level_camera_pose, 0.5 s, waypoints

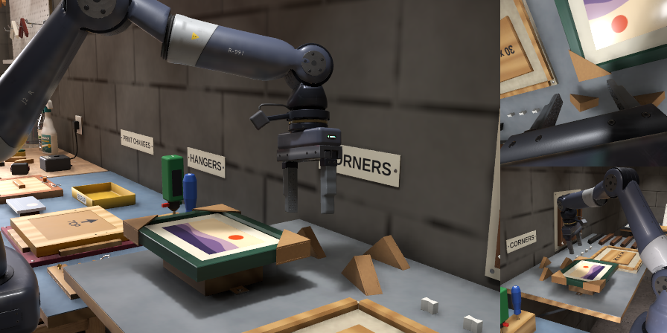R 95 224 842, 1 97 -24, -54 20 81, 81. Base. Camera 1323, 0 19 98, 100 0 0
R524556460501597476446520581081 B500500500

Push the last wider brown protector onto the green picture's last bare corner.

R534557465503591459410521539046
